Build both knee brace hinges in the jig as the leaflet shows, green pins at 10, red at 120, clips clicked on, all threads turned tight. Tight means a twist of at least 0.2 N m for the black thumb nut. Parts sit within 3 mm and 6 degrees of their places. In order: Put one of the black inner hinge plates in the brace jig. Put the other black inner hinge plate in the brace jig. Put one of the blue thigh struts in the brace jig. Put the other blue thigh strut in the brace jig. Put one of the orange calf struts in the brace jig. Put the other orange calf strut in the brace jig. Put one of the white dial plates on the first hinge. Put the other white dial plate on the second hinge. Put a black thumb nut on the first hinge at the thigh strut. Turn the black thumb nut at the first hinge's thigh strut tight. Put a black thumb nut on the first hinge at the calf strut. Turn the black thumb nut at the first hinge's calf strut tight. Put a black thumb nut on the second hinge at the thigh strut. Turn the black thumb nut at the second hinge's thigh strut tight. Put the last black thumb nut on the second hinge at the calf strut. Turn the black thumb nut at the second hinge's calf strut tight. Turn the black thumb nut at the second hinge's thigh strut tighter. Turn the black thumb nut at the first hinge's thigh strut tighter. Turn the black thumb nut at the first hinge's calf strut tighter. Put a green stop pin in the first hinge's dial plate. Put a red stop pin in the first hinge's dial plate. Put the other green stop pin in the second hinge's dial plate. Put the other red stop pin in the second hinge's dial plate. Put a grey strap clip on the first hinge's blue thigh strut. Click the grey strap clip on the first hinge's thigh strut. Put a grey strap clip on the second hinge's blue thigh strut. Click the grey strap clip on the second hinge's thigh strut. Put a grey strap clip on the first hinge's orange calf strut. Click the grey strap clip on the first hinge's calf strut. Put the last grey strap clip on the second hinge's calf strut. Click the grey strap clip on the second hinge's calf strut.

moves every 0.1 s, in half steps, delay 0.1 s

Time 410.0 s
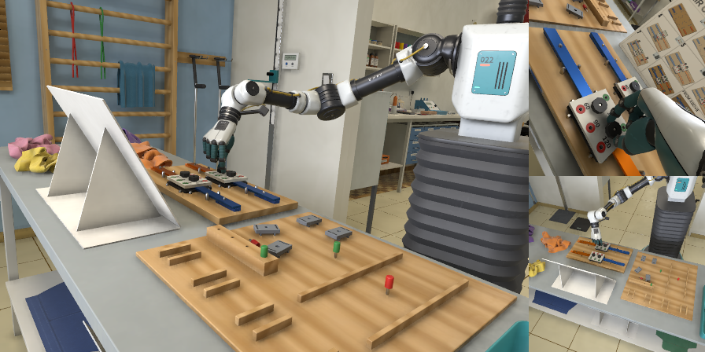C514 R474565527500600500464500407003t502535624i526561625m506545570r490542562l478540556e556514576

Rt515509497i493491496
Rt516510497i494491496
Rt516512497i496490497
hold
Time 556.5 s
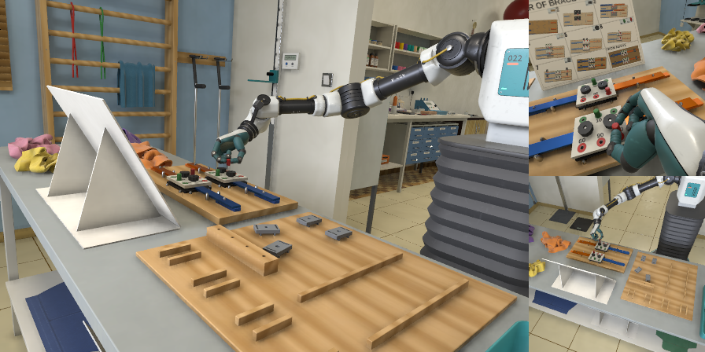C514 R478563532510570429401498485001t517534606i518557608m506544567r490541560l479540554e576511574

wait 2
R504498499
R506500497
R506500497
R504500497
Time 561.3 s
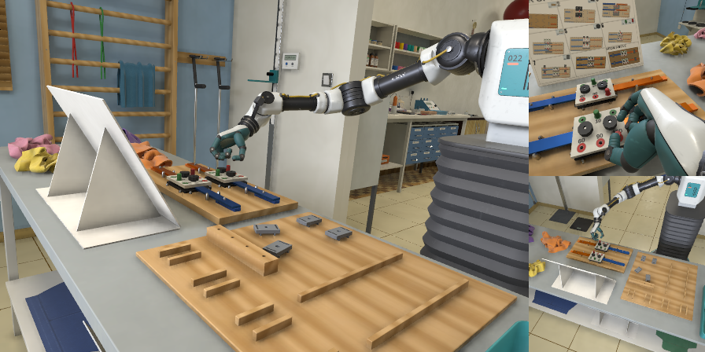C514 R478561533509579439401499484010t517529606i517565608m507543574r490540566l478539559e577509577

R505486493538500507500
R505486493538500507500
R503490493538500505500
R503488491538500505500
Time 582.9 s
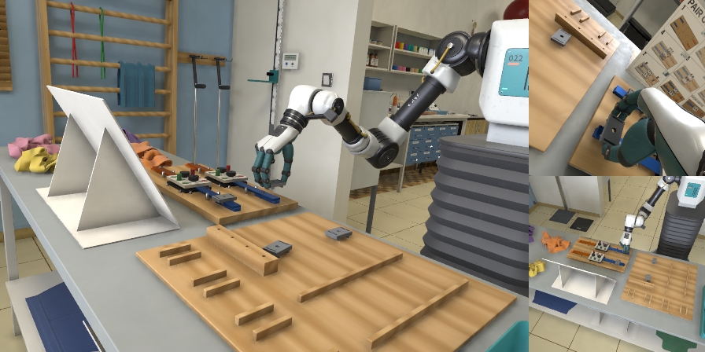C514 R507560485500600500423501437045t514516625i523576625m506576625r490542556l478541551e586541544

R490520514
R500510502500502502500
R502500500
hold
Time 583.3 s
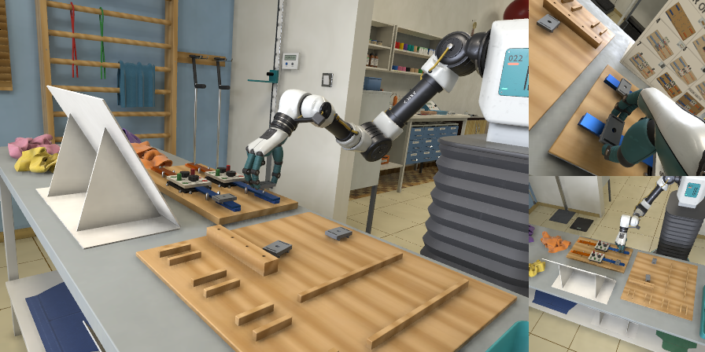C514 R505563489500600500422500437045t514516625i523576625m506576625r490542556l478541551e587540545

hold
R502502500
R500506498498498498500
R502510498
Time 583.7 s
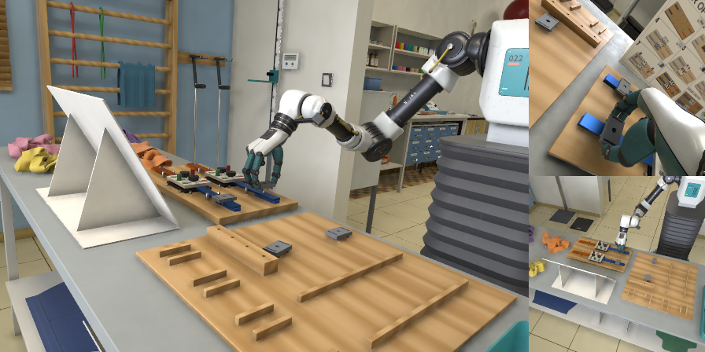C514 R505564489500600500422500437045t514516625i523576625m506576625r490542556l478541551e587540545

R502508500
R504508499
R502506500t502515498r500501499
R502504500
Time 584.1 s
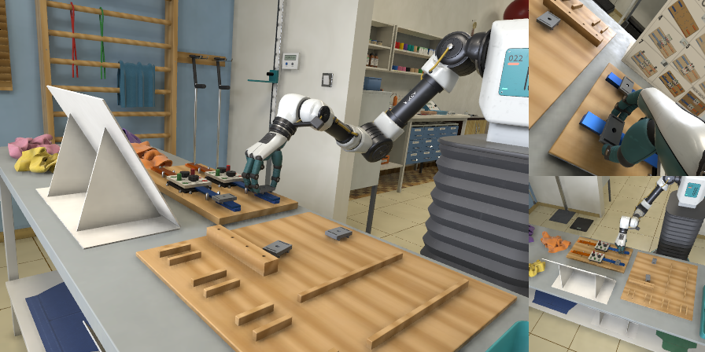C514 R505566489501600499423500437045t514516625i523576625m506576625r490542556l478541551e587541546

R502502500
hold
hold
hold
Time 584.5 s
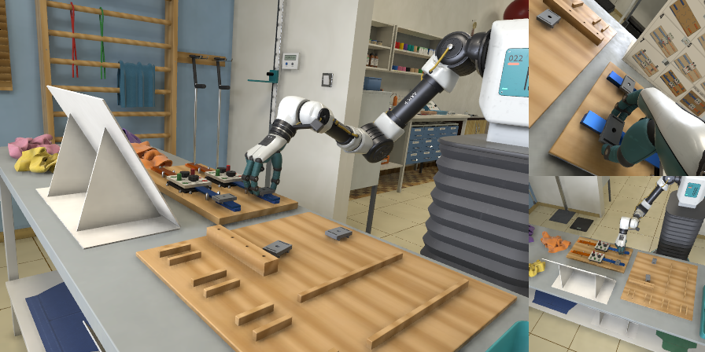C514 R504567489501600499423500437045t515516625i523576625m506576625r490543556l478541551e588541545

Rt500508499i500496499m500497499
Rt499500500i500499500m500499500
Rt500498500i500502500m500502500
Rt500496500i500504500m500504500
Ri500504500m500504500
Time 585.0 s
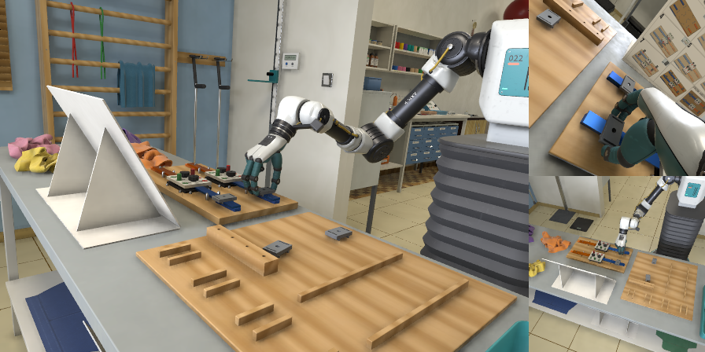C514 R504567489501600499423500437049t515514625i524578625m506578625r490543556l478541551e588541545

Ri500503500m500503500r500499501l500500501
Ri500502500r500498504l500499503
Rm500501500
R502494500r500499507l501498505
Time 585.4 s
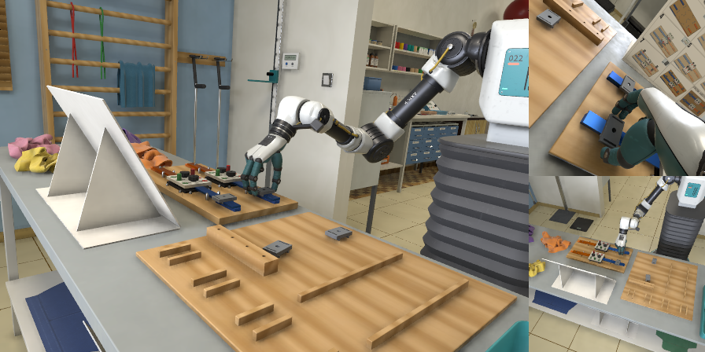C514 R504567489501600499423500437055t515511625i524581625m506581625r490541559l478540553e588541545

R502488500t500501500l500500504
R504480499l500500502
R504474501502500502500r500500502l500500502
R504476501r500500502
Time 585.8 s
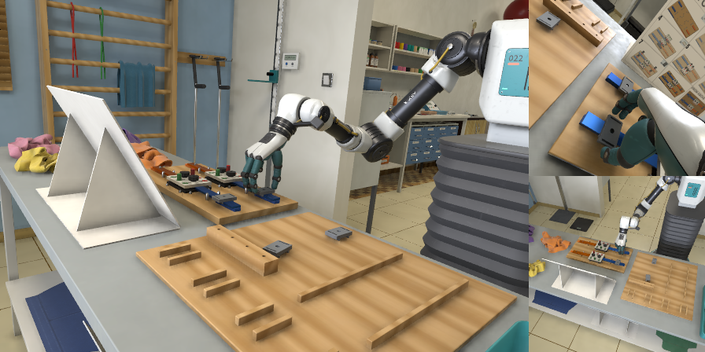C514 R505565489501600499423500437055t515512625i524582625m506582625r490541564l478540557e587541546

R504484499l500500502
hold
hold
R502496500t500512500i500488500m500488500l501499501
hold
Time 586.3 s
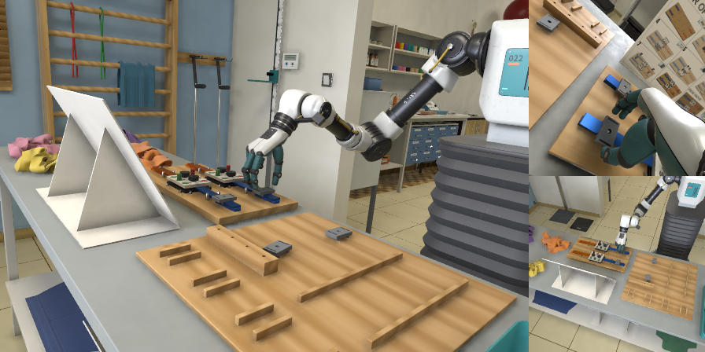C514 R505563489500600500423500437055t515512625i524582625m506582625r490541566l478540559e587540546

Rt500511500i500488500m500488500
Rt500511500i500490500m500490500
Rt500504500i500495500m500495500
Rt500504500i500495500m500496500
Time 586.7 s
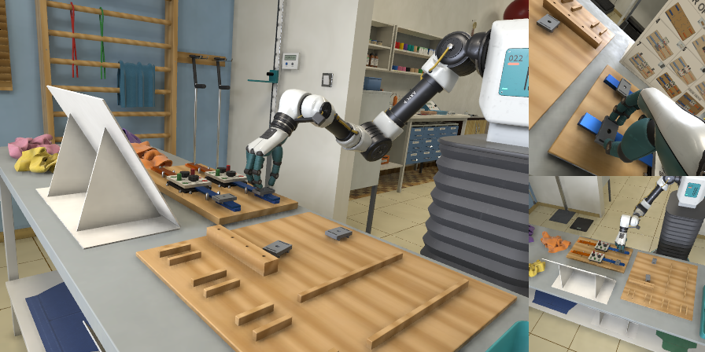C514 R505563489500600500423500437026t515526625i524567625m506567625r490541566l479539560e586540546

Rt500502499i500498500
Rt501508498i500496499m500496499r500500499l500501498
Rt500503499i500499499m500499499r500499500l500501500
Rt500506499i499497499m500497499r500500499l500500499
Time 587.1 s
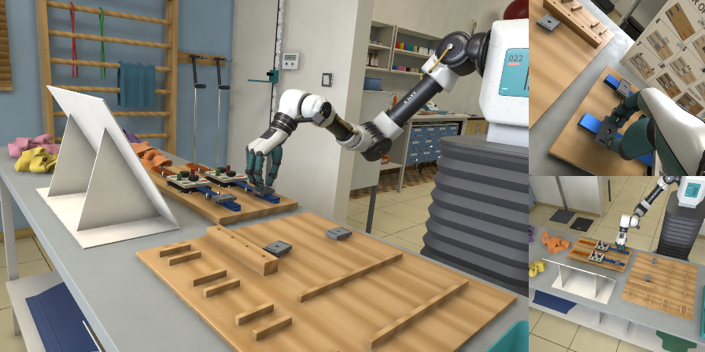C514 R505563489500600500423500437016t515531624i524562625m506562625r490541566l479539559e586540546

R502500500t500499500i500500501m500499500r500500501l500500501
R502506500t500504499i500498500m500497500r500500499l500500499
R502510500t500497501i501502501m500502501r500500501l500500501
R504512499i500502500
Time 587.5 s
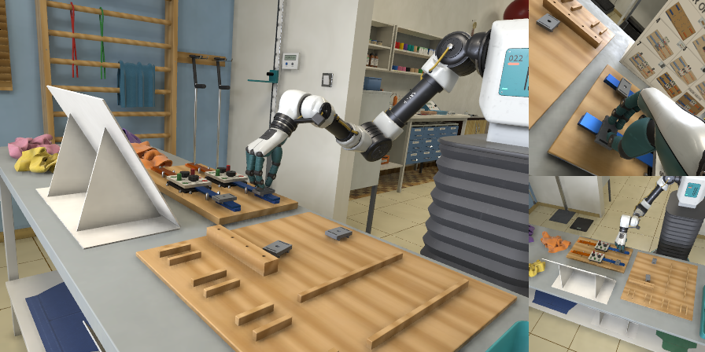C514 R505564489500600500423500437010t515535623i523560625m506560624r490540566l479539559e587540546

R504510499
R504516499t500496501i500503501
R502520500i501504501m500502501
R502522500t500495501
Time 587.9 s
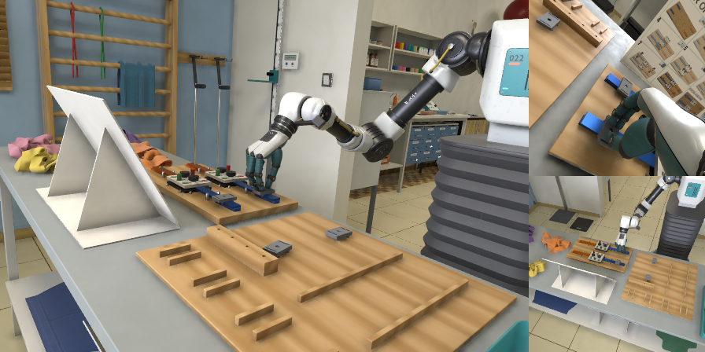C514 R505565489499600500423499437011t515534623i523559624m506561624r490540566l479539560e587541545

R502522502i501505501m500503501
Rt500494502m500503501
Ri501506502
Rt500495502i500504502m500502501
R502524500t500501500i500500501m500498500r500500499l500500499
Rt501506498i500497499m500496499r500500497l501500497
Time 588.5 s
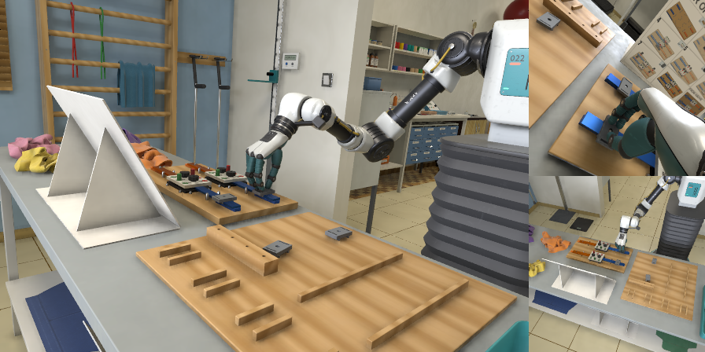C514 R505565489499600500423499437011t515534623i523560625m506562625r490540566l479539560e587541545

Rt500505499i500499499m500497499
R502520502t500503500i500500499m500500499r500500497l501500497
R502504500t500501500i500501500m500502500r500500497
R504486497i500501501m500502501l500500498
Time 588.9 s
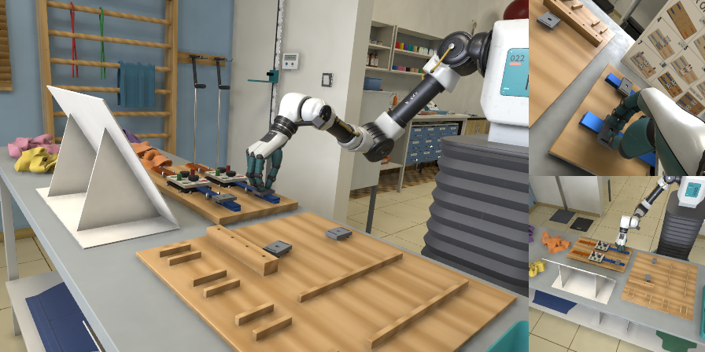C514 R505565489500600500423500437008t516536623i523559624m506559624r491540563l479539556e587541545

R508470486500502502500t500493502i500507502m500507502r499500500l500501500
R520460474500506502500t500482502i500516502m500516502r500500502l500500502
R538472450500510500500t500476501i500522500m500522500r500500502l500500503
R553486431500514500500t500481500r500500502
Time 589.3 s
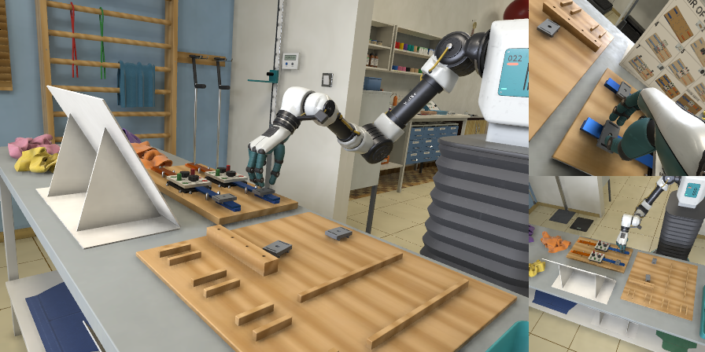C514 R507561486500600500421500439032t515524625i524571626m506571626r490540563l479540557e587541543

R561494420500518500500i500509499r500500502l500500502
R559496422500518500500m500503500r500500502
R545496437500514500500r500500502
R533498457502508500500
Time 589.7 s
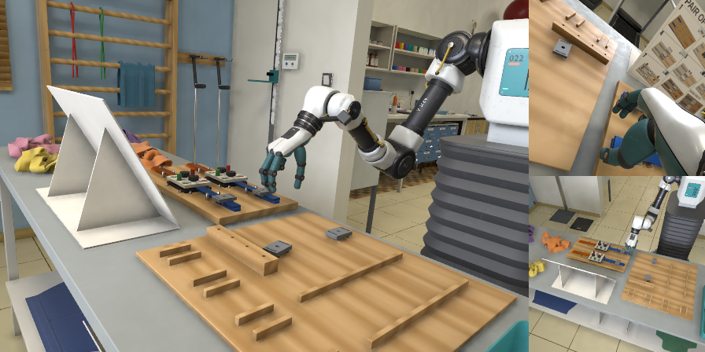C514 R519560469500600500414500449059t515510625i524584625m506584625r490540566l479539559e599549518

R516498479502504500500
hold
R502496500
hold
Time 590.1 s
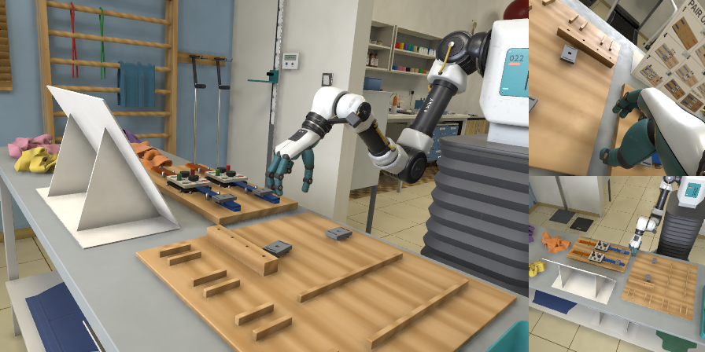C514 R520560467500600501413501451060t515510625i524584625m506584625r490540566l479540559e601549514

hold
B498503505
B491510519
B483520537
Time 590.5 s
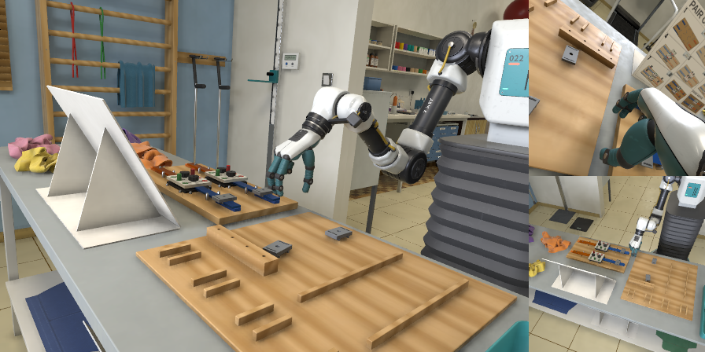C514 R522560464501600500414501449060t515510625i524584625m506584625r490540566l479540559e603549512

B476527550
R512492498500500502500 B475528552
B479523544
B489513526
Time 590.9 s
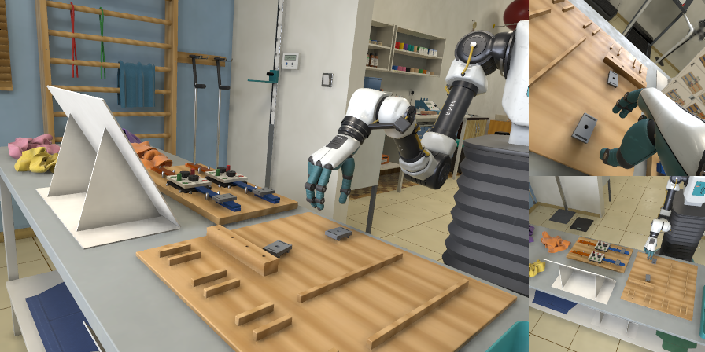C514 R542559444500600501421500438060t515510625i524584625m506584625r490540566l479540559e613550503

hold
hold
hold
hold
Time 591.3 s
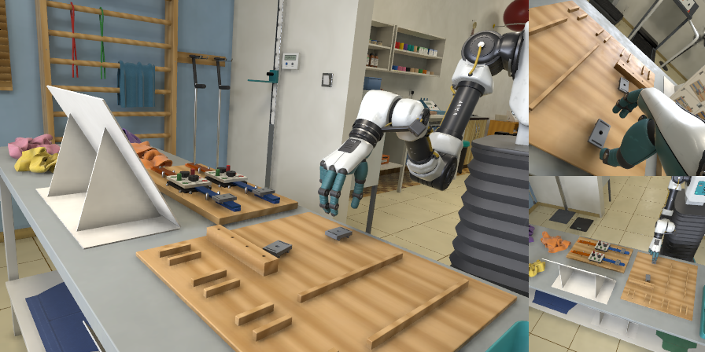C514 R544560440500600501423501436060t515510625i524584625m506584625r490540566l479540559e616549501

hold
hold
hold
hold
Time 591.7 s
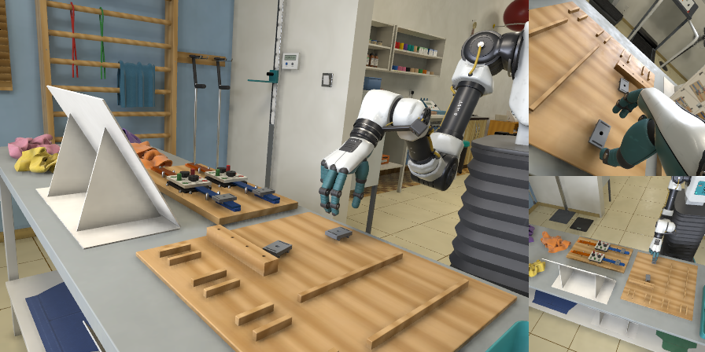C514 R545560440500600500423500436060t515510625i524584625m506584625r490540566l479540559e617550500

R500498500
hold
hold
R502514500
R498544498
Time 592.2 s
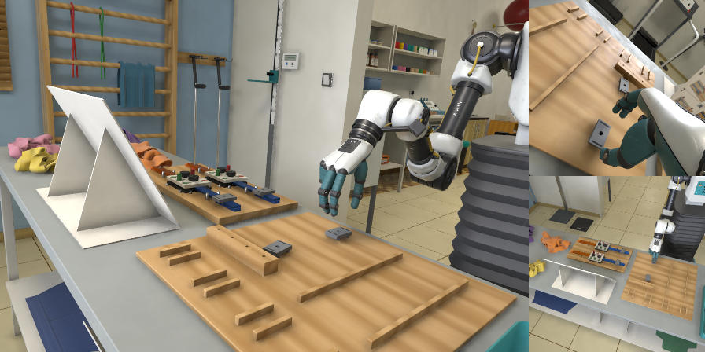C514 R545560440500600500423500436060t515510625i524584625m506584625r490540566l479540559e617550500

R498558498
R500550500
R502532500
R502522500
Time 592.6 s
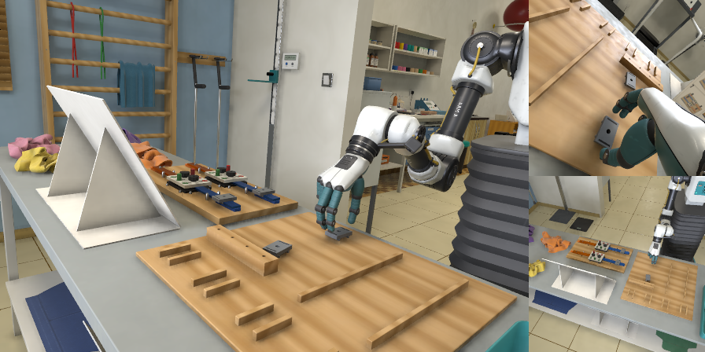C514 R544569440500600501423501436060t515510625i524584625m506584625r490540566l479540559e619551502

R502514500
hold
hold
Ri500499500m500499500
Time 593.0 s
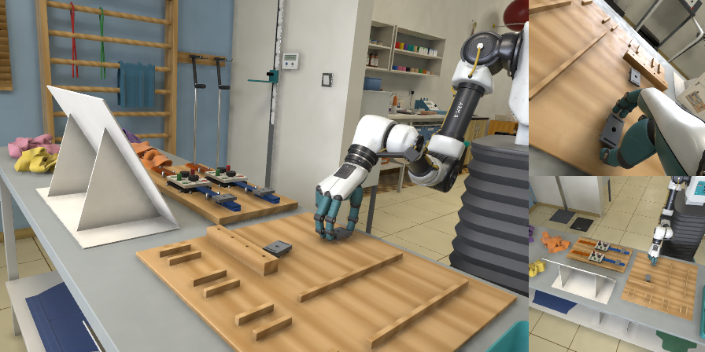C514 R544573440500600501423500436060t515510625i524584625m506584625r490540566l479540559e620551503

Rt500504500i500495500m500495500
hold
Rt500504500i500495500m500495500
Rt500504500i500495500m500495500
Rt500504500i500495500m500495500
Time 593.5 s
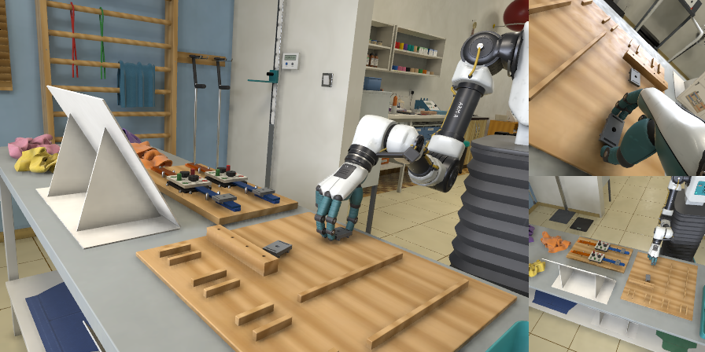C514 R544573440500600500423500436051t515513625i524579625m506579625r490540566l479540559e620551503

Rt499499500i500495500m500495500
Rt500504500i500499500m500499500
Rt500511499i500498500m500498499r500500498l500500498
Rt501517497i499496499m500496498r500500497
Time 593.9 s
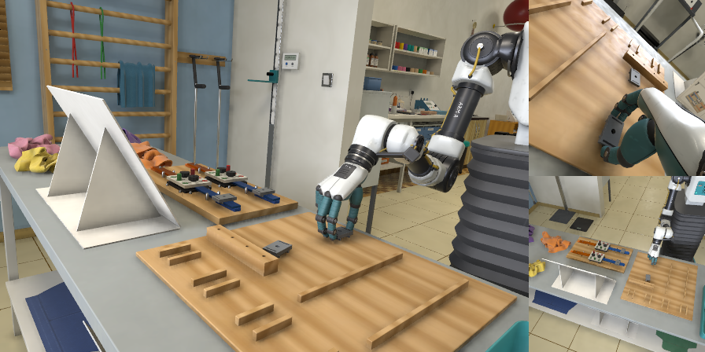C514 R544573440500600500423500436048t515513625i524575625m506575626r490540566l479540559e620551503

Ri499494499m500494498l501500497
Rt501515498i499491499m500491498r500500497
Rt501514498r500500497l501501498
R504494501r500500497l500500498
